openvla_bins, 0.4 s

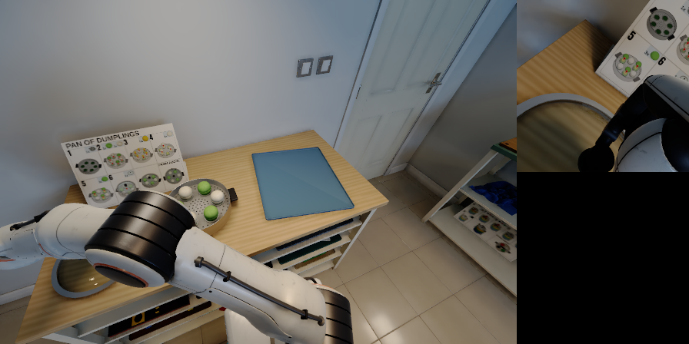R -583 256 707, 0 71 70, -38 -65 66, 15, tips 22 39 176, 22 90 178, 9 62 101, -14 57 90, -30 56 81. Base. Camera 748, 0 -72 -70

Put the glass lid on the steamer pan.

128 119 119 128 128 128 1 128 128 128 128 128 128 128 128 123 128 129 123 128 130 124 128 128 128
